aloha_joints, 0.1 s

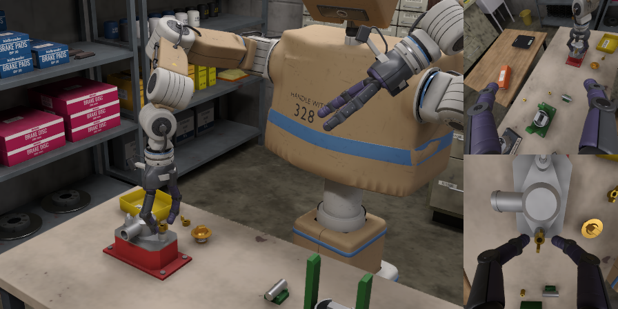R joints 109 8 -118 74 -71 23 -34, 463 -160 907, 0 0 -100, -99 -15 0, 32, tips 0 -25 146, 0 24 147. L joints 135 60 -76 131 -70 18 -146, 379 190 1219, 58 -52 -62, -76 -62 -20, 126, tips 0 75 146, 0 -74 147. Torso joints 470. Base. Camera 1113 687 1526, -66 -64 -40, -70 71 1
[2.354, 1.039, -1.318, 2.279, -1.224, 0.318, -2.551, 1.00, 0.000, 0.075, 0.146, 0.000, -0.074, 0.147, 1.902, 0.142, -2.053, 1.283, -1.232, 0.408, -0.587, 0.26, 0.000, -0.025, 0.146, 0.000, 0.024, 0.147, 0.470, 0.000, 0.000, 0.000]

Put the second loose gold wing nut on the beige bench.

[2.355, 1.040, -1.318, 2.280, -1.224, 0.319, -2.551, 1.00, 0.000, 0.075, 0.146, 0.000, -0.074, 0.147, 1.898, 0.145, -2.057, 1.282, -1.227, 0.403, -0.591, 0.26, 0.000, -0.024, 0.146, 0.000, 0.025, 0.147, 0.470, 0.000, 0.000, 0.000]
